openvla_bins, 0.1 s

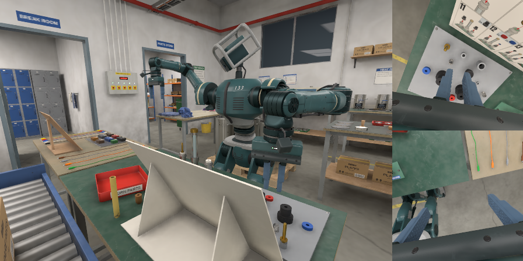R -250 -214 1199, 2 98 20, -72 -13 68, 110. L 199 141 488, 0 98 22, -89 -9 45, 20. Base. Camera 395, -2 -98 -20

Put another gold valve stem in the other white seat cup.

128 128 128 128 128 128 255 132 140 123 128 126 127 46 128 128 128
